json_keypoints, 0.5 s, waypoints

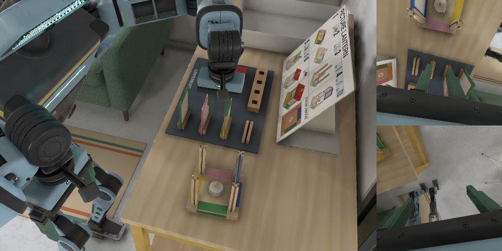R 365 -257 291, 0 0 -100, 0 -100 0, 110. L 505 181 190, 1 0 -100, -99 -15 -1, 30. Base. Camera 695 -487 904, -26 61 -75, 92 39 0
{"right": {"points": [365.1, -256.9, 411.1, 365.0, -191.8, 291.2, 365.0, -321.8, 291.0]}, "left": {"points": [503.4, 180.8, 310.0, 479.9, 177.0, 189.7, 529.4, 184.4, 190.2]}, "base": [0.0, 0.0, 0.000]}

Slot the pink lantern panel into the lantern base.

{"right": {"points": [365.1, -256.8, 411.6, 365.1, -191.8, 291.6, 365.0, -321.8, 291.6]}, "left": {"points": [440.5, 261.2, 267.8, 416.2, 258.2, 147.7, 465.8, 264.3, 147.9]}, "base": [0.0, 0.2, 0.000]}
